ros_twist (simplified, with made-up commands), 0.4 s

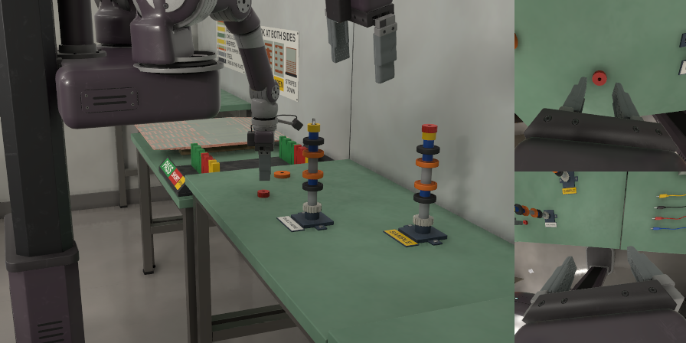R 323 -256 438, 23 23 -95, 17 -97 -19, 94. L 451 451 66, 1 0 -100, -41 -91 -1, 48. Base. Camera -171 -1098 543, 35 90 -27, 93 -36 -1

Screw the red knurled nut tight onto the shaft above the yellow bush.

right_twist: {linear: {x: 0.000, y: 0.000, z: 0.000}, angular: {x: 0.00, y: 0.00, z: 0.00}}
right_gripper: {position: 0.094}
left_twist: {linear: {x: -0.007, y: 0.007, z: -0.099}, angular: {x: 0.00, y: 0.00, z: 0.00}}
left_gripper: {position: 0.048}
cmd_vel: {linear: {x: 0.000, y: 0.000}, angular: {z: 0.000}}
